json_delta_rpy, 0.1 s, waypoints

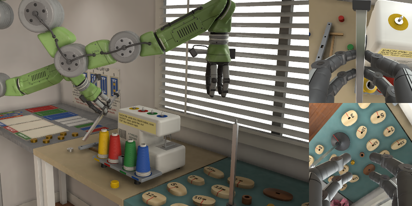R 464 -587 391, 0 0 -100, 66 75 0, 30, tips 19 -23 147, 18 23 146, -18 23 146, -18 -23 146. L 437 -21 234, 66 -2 -75, 5 -100 7, 7, tips 18 11 145, 18 -12 146, -18 -12 146, -18 11 145. Base. Camera -457 -1275 606, 67 71 -22, 73 -69 1

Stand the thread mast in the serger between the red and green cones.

{"right": {"position": {"x": 0.4, "y": -0.2, "z": -0.5}, "grip": 0.24, "index": {"index_x": 0.0, "index_y": 0.5, "index_z": 0.0}, "middle": {"middle_x": 0.0, "middle_y": 0.7, "middle_z": 0.0}, "ring": {"ring_x": 0.0, "ring_y": -0.9, "ring_z": 0.1}}, "left": {"position": {"x": -19.8, "y": -50.1, "z": 20.0}, "rotation": {"roll": 0.1, "pitch": -11.4, "yaw": 0.0}, "grip": 0.00, "thumb": {"thumb_x": 0.1, "thumb_y": -28.6, "thumb_z": -18.0}, "index": {"index_x": 0.0, "index_y": 41.4, "index_z": -30.2}, "middle": {"middle_x": 0.0, "middle_y": 41.3, "middle_z": -29.3}, "ring": {"ring_x": 0.0, "ring_y": -40.7, "ring_z": -29.1}}, "base": {"forward": -0.1, "left": 0.0, "turn_left": 0.0}}
